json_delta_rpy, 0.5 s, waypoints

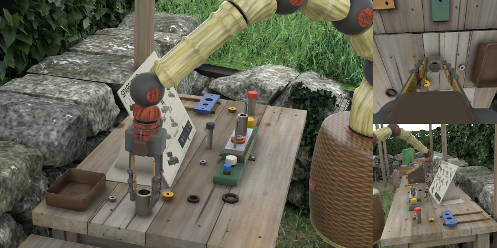R 717 266 53, 0 -1 -100, 94 -33 1, 42. Base. Camera 751 1636 804, -9 -92 -38, -100 8 5

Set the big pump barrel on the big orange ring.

{"arm": {"position": {"x": -47.6, "y": -54.0, "z": 63.4}, "rotation": {"roll": 0.1, "pitch": -0.1, "yaw": 0.0}, "grip": 0.25}, "base": {"forward": 0.0, "left": 0.1, "turn_left": 0.0}}
